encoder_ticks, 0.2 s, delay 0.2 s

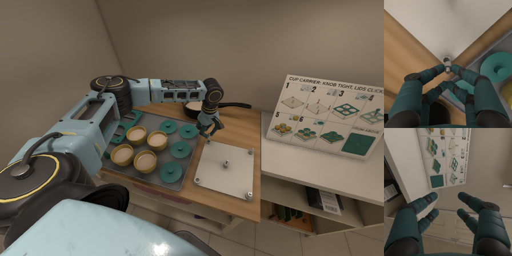R joints -34 29 31 135 49 -31 -7, 472 -375 630, 98 8 -21, 20 2 98, 36, tips 19 -26 131, 19 26 131, -19 26 131, -19 -26 131. L joints 80 42 -92 86 84 -81 14, 521 208 490, -1 0 -100, -86 51 1, 9, tips 19 12 130, 19 -13 130, -19 -6 130, -19 4 130. Torso joints 713. Base. Head 32 49. Camera 120 40 1011, 56 34 -75, 52 -85 0
1663,2374,2406,3590,2603,1691,1973,36,19,-26,131,19,26,131,-19,26,131,-19,-26,131,2958,2529,1003,3029,2999,1123,2208,9,19,12,130,19,-13,130,-19,-6,130,-19,4,130,713,0,0,2048,2407,2603

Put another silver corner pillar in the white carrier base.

1663,2374,2406,3589,2604,1692,1972,36,19,-26,131,19,26,131,-19,26,131,-19,-26,131,2952,2518,1002,3016,2992,1133,2209,0,19,-6,122,19,17,113,-19,21,113,-19,-24,111,713,0,0,2048,2406,2603
